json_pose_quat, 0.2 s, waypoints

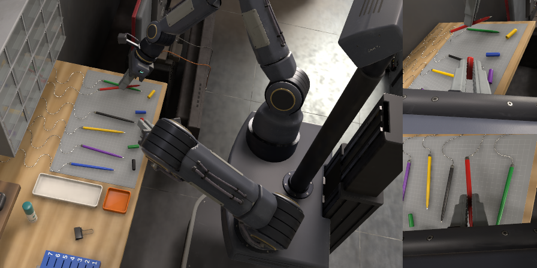R 549 -248 77, 44 34 -83, 23 -94 -25, 7. L 449 -107 92, 63 -68 -36, -76 -46 -46, 9. Camera 294 702 1373, -1 -54 -84, -98 -17 12
{"right": {"position": [0.549, -0.248, 0.077], "rotation": [0.154, -0.954, -0.083, -0.244], "gripper": 0.007}, "left": {"position": [0.449, -0.107, 0.092], "rotation": [0.086, 0.648, -0.512, 0.557], "gripper": 0.009}}

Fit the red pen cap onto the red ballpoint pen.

{"right": {"position": [0.549, -0.247, 0.081], "rotation": [0.176, -0.952, -0.092, -0.235], "gripper": 0.000}, "left": {"position": [0.448, -0.130, 0.096], "rotation": [0.090, 0.584, -0.560, 0.581], "gripper": 0.000}}
